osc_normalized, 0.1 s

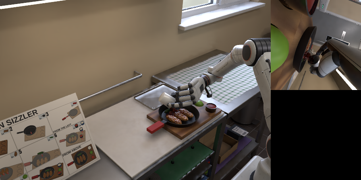R 633 -96 108, 66 68 -31, -70 71 7, 30, tips 22 32 176, 22 102 178, 9 64 89, -15 61 80, -31 60 72. Base. Camera -54 759 798, 64 -58 -50, -67 -75 0

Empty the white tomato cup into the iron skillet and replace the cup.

[0.000, 0.000, 0.000, 0.000, 0.000, 0.000, 0.77, 0.000, 0.000, 0.000, 0.000, 0.000, 0.000, 0.000, 0.000, 0.000, 0.000, 0.000, 0.000, 0.000, 0.000, 0.000, 0.000, 0.000, 0.000]
